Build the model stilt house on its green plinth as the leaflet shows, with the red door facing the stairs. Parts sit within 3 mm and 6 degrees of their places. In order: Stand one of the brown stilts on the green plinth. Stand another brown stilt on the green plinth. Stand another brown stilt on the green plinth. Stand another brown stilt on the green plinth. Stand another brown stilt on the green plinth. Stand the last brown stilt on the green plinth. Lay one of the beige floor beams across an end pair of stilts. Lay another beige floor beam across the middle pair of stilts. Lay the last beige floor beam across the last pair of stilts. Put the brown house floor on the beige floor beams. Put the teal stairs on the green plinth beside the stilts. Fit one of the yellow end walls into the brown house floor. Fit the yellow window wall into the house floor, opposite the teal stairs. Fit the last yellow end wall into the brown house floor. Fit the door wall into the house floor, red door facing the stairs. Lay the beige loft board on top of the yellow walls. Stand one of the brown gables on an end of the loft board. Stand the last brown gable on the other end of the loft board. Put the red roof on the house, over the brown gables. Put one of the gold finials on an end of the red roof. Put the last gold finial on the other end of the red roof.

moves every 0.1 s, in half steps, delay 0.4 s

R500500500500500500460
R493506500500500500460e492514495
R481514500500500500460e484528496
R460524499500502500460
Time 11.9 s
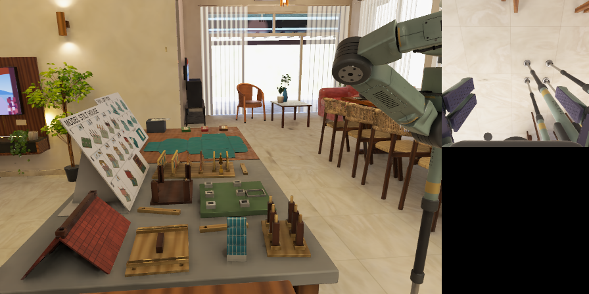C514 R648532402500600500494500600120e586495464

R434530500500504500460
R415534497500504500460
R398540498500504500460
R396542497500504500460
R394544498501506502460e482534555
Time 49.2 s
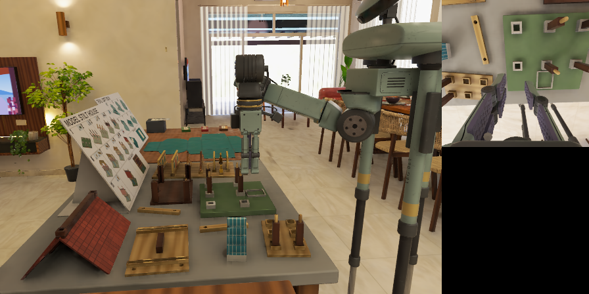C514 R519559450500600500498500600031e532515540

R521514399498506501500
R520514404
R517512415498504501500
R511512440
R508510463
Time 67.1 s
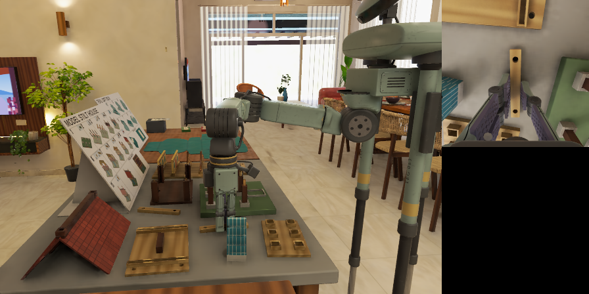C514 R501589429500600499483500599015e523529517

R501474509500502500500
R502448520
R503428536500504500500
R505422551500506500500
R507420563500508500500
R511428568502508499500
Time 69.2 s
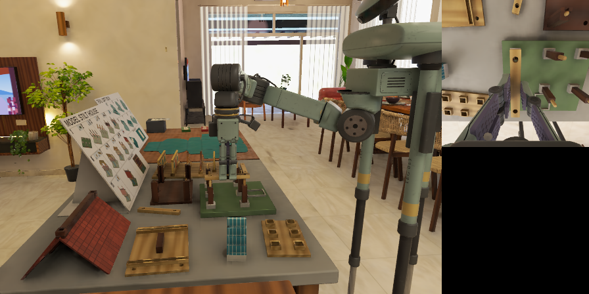C514 R504565453500600500494500600015e530517539

hold
hold
R500502500500500500515
hold
hold
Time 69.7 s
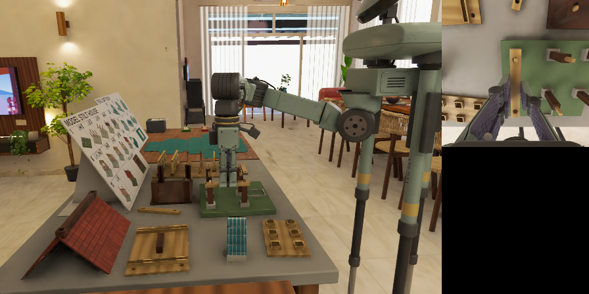C514 R504570453499600500494500600015e530519539

hold
hold
hold
hold
hold
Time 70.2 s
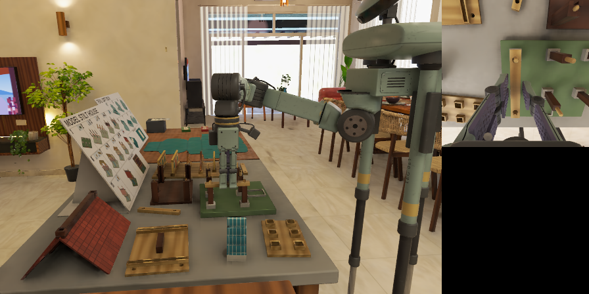C514 R504570453499600500494500600027e530520540

R500484500
R498470501
R488468500500502500500
R474476499500504500500
R449486500500508500500
R426496500500512500500
R407510500500516500500
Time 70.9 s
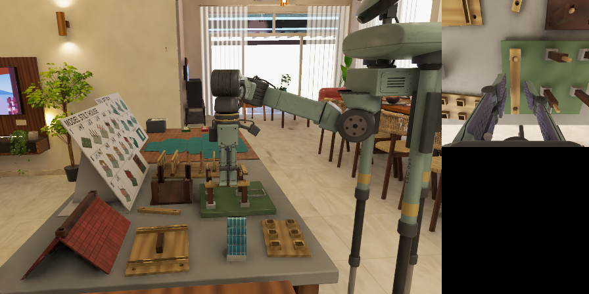C514 R504567454499600500494500600030e530518539

R398520501500516500500
R393532501501516502503
R393540501501518502500
R401552501499516503500
R414556500499514503500
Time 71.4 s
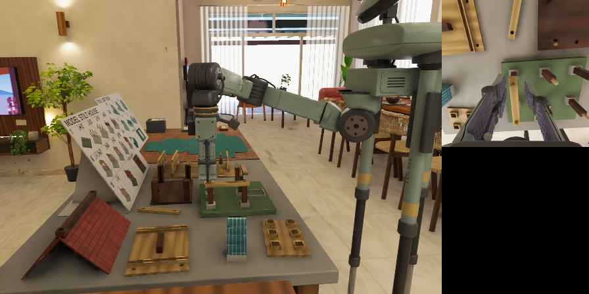C514 R488564454500600500503500600030e528518533

R437556500499510503500
R462546499501506502500
R481530500
hold
hold
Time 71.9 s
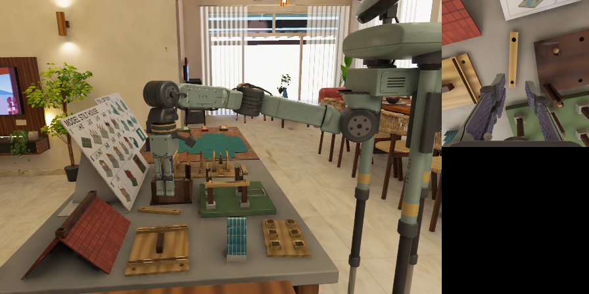C514 R462575454501600500517500598033e523525519

hold
R499516498
R499530498498502501500
R500536500
R498526501
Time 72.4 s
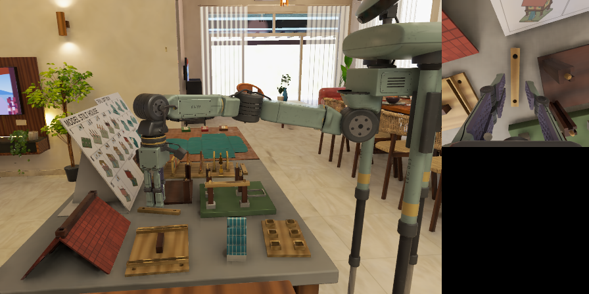C514 R457582454500600500520499598033e523529515

R500514500
hold
hold
R500500500500500500475
hold
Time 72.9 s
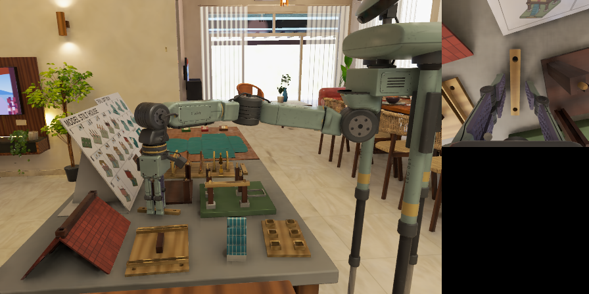C514 R456588454500600500521500598033e522532516

hold
hold
hold
hold
hold
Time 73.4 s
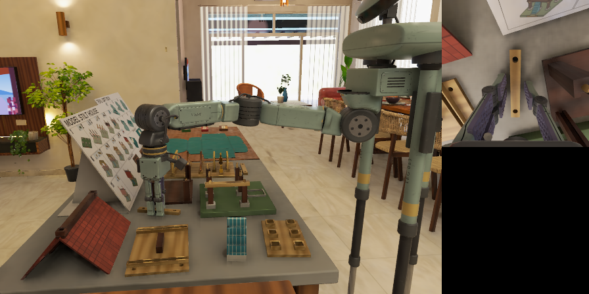C514 R456589454500600500521500598026e522532516

hold
hold
hold
R509482504500498500500
R521464508500496500500
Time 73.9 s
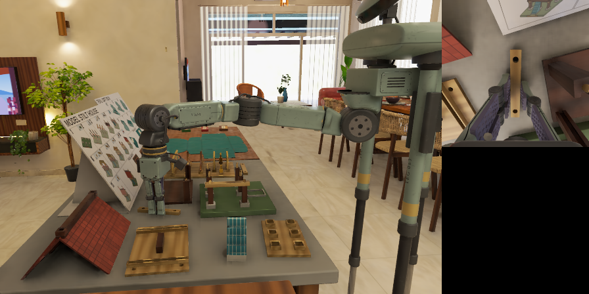C514 R456589454500600500521500598015e522532516

R541448518500494500500
R558440526500490500500
R572436531500488500500
R581434533501486497500
R585438538501486497500
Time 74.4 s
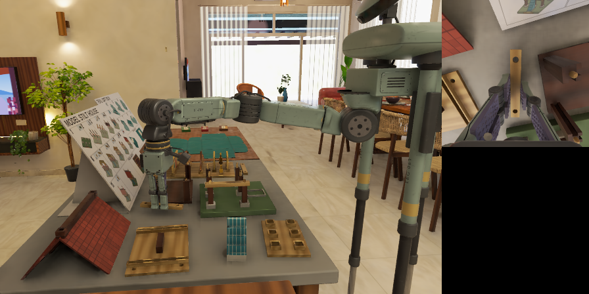C514 R460584455499600500519500598015e523530519

R584446536501486497500
R584460536501486497500
R584472536501484497500
R578486533501486497500
R568498527501488497500e527492545
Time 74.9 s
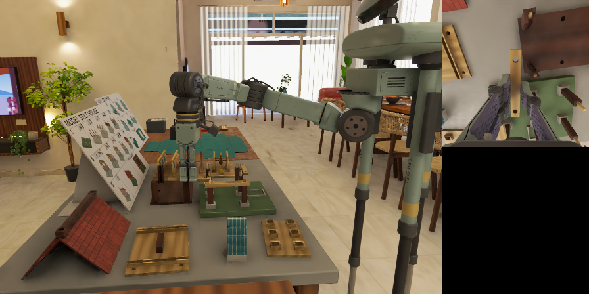C514 R480567464498600500507501600015e529521537

R549506520501492497500
R532508514
R513504506500498500500
R503502501500498500500
hold
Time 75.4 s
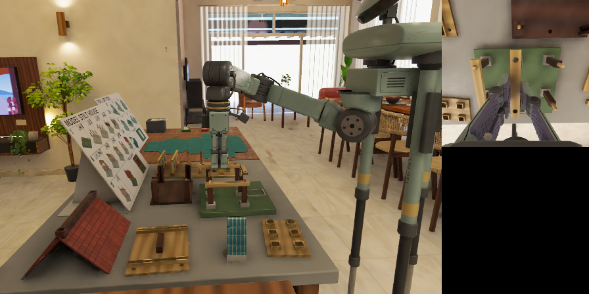C514 R500562472499600500495500600015e537517552

R500500500
R500500500
R500508500
R500516500
R500520500
R500520500
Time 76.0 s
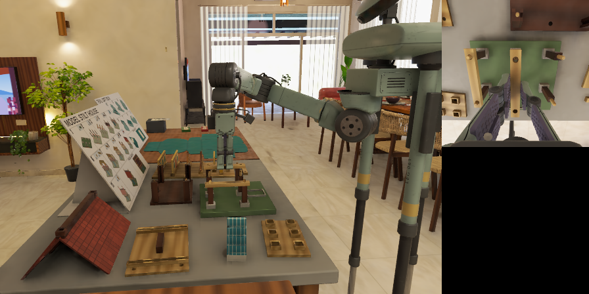C514 R502563473500600500493500600015e538517555

R500522500
R500520500
R500512500
R500504500
hold
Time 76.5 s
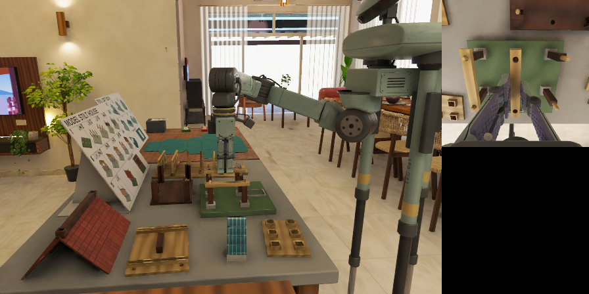C514 R503567473499600500493500600015e538518555

hold
R500502500500498500515
hold
R500502500500500500500
hold
hold
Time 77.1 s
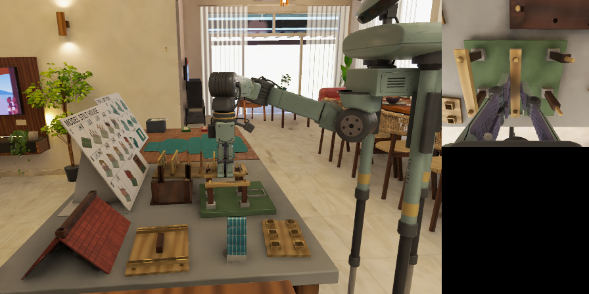C514 R503570473500600500493500600015e538520556

hold
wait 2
R500484500
R499468503500502500500
R503464512500508500500
R505472525500516500500
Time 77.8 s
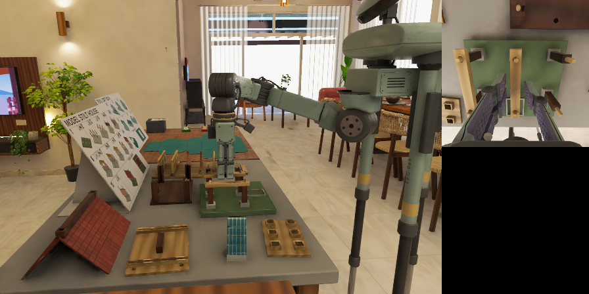C514 R503570473500600500493500600030e538520556

R511480542500526500500
R514486555500536500500
R516490562500540500500
R516494562500540500500
R517500560499538498500
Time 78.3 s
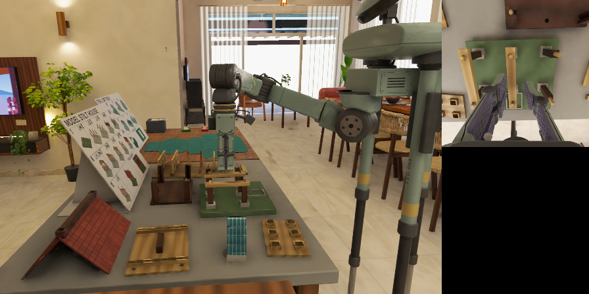C514 R503564475500600500499500600030e540517557

R518504561501540497500
R515508561502540499500
R516510562502540499500
R516514562500538500500
R515520561500540500500
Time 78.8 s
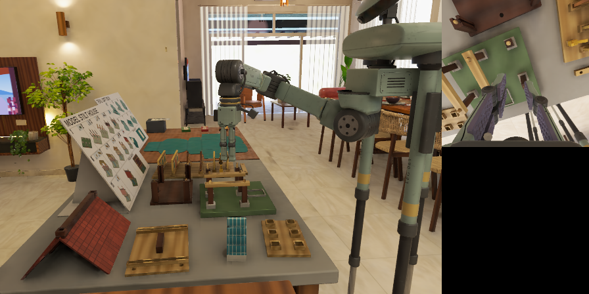C514 R508561491499600499533501594030e551515570

R515524561500540500500
R516526562502540499500
R516528562500538500500
R515530561499538498500e555504530
R517530560499540498503
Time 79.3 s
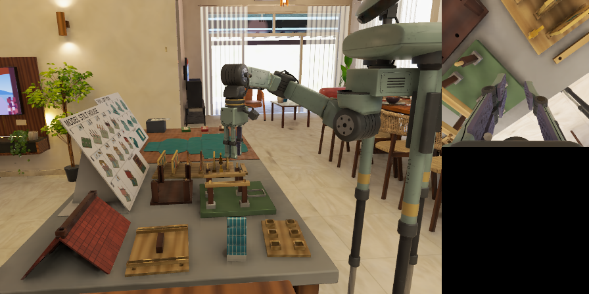C514 R512565507499600500565501576030e564515580

R517530560502540499500
R516530562502538499500
R515528561500538500500
R515526561500540500500
R517524560500538500500
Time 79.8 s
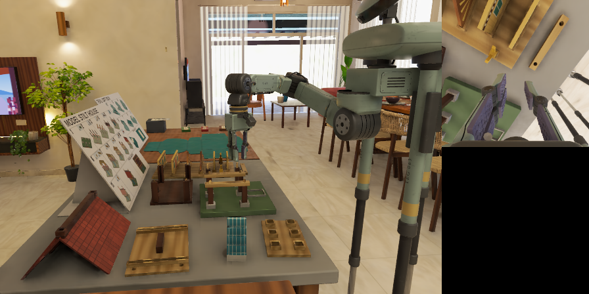C514 R516572524500600499588500548030e579516589

R514520547500530500500
R508514533500522500500
R503508517
hold
hold
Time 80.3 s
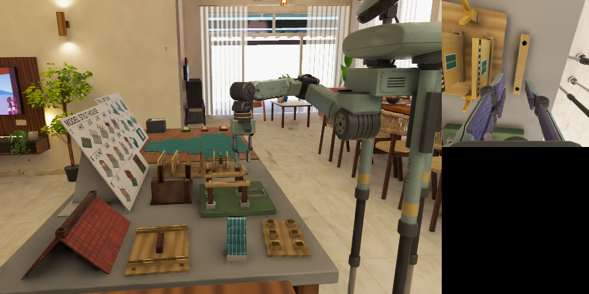C514 R521580540500600499599500513033e594519594

R500516500503500501500
R500530500
R500532500
R500526500
R500516500
